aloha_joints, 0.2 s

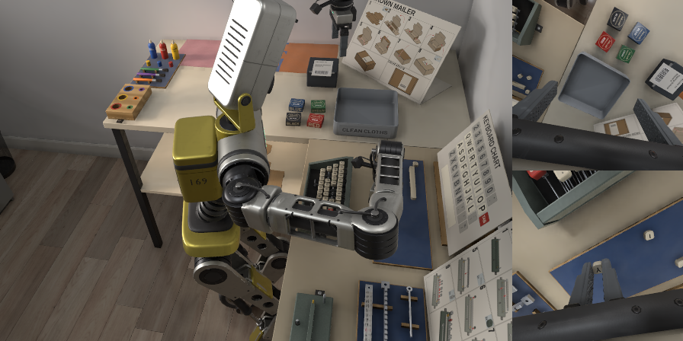R joints 101 36 -102 108 -84 82 -76, 410 -116 80, 0 0 -100, 54 84 0, 14. L joints -13 129 26 88 128 -99 15, 388 392 316, 0 0 -100, 0 100 0, 110. Torso joints 377. Base. Camera 73 -932 1051, 1 73 -69, 99 -7 -7
[-0.220, 2.253, 0.450, 1.538, 2.236, -1.725, 0.255, 1.00, 1.760, 0.622, -1.780, 1.893, -1.459, 1.432, -1.329, 0.13, 0.377, 0.000, 0.000, 0.000]

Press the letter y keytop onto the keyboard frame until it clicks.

[-0.220, 2.253, 0.450, 1.537, 2.237, -1.725, 0.255, 1.00, 1.782, 0.509, -1.731, 1.980, -1.428, 1.449, -1.233, 0.00, 0.377, 0.000, 0.000, 0.000]
